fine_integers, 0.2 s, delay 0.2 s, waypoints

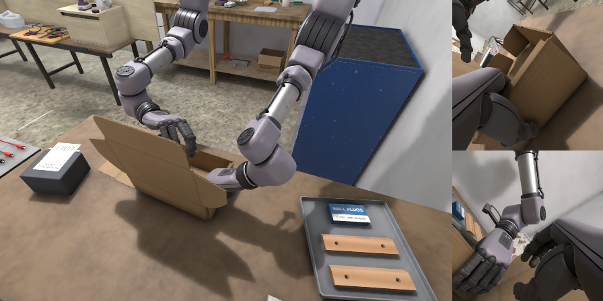R 500 -56 157, 48 60 -65, -6 76 65, 31, tips 14 24 124, 23 70 125, 5 70 125, -11 40 66, -27 38 59. L 505 39 27, 26 -13 -96, 10 99 -10, 6, tips 14 -37 125, 21 -59 125, 5 -57 126, -12 -56 122, -31 -63 109. Base. Camera 822 214 561, -66 -31 -69, -43 90 1
49985,-5580,15673,1537,24779,9398,3106,1450,2402,12370,2255,6999,12495,500,7017,12520,-1129,3987,6565,-2710,3781,5898,50475,3903,2735,1273,28599,-1677,605,1449,-3656,12469,2148,-5868,12478,500,-5653,12562,-1160,-5649,12175,-3131,-6252,10908,0,0,0

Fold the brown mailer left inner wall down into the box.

49995,-5582,15695,1512,24784,9353,3122,1456,2390,12372,2270,7001,12494,500,7022,12517,-1144,3985,6575,-2742,3793,5823,50426,3916,2741,1305,28472,-1677,0,1468,-4200,12325,2166,-5852,12472,500,-5344,12453,-1167,-5531,12093,-3144,-6210,10905,0,0,0
